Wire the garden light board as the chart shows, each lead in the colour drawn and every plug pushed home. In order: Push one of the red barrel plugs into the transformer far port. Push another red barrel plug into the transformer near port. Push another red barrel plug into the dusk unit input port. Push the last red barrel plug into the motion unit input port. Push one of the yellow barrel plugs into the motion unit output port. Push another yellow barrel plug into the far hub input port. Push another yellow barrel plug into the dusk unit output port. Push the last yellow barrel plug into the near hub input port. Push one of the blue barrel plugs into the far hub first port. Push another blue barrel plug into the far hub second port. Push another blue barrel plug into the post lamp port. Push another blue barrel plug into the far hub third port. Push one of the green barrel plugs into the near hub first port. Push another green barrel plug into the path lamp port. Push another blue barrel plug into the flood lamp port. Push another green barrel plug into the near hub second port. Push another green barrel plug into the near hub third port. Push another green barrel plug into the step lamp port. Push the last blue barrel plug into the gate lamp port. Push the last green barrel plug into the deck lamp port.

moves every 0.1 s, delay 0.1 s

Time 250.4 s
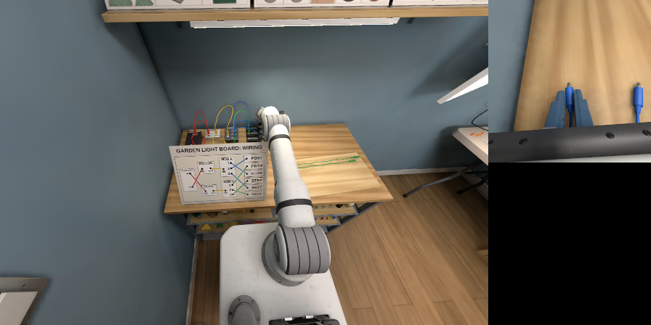C553 R570689454572569505507500400011e530603370

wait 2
R499488500500501507500
R497474500500502514500
R493457500501504522500
R488452498501505528500
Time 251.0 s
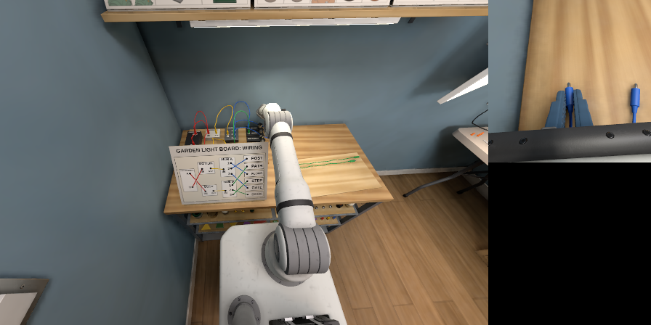C553 R570683453563577504506501400011e533592368

R485451498502507532500
R483455498503509533500
R481460498504510533500
R480463498505510532500
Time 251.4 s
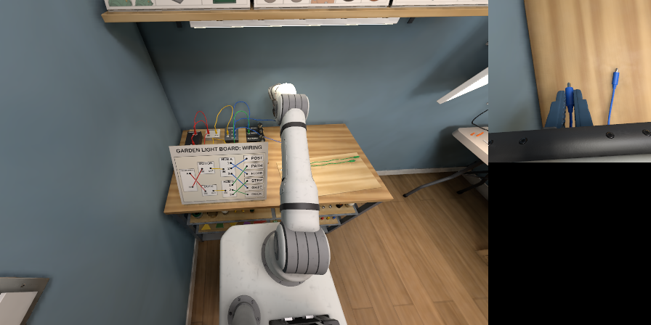C553 R563665453526596503493505400011e542575363

R479466497505511532500
R478467497505511532500
R476469496505512532500
R473469493506512532500
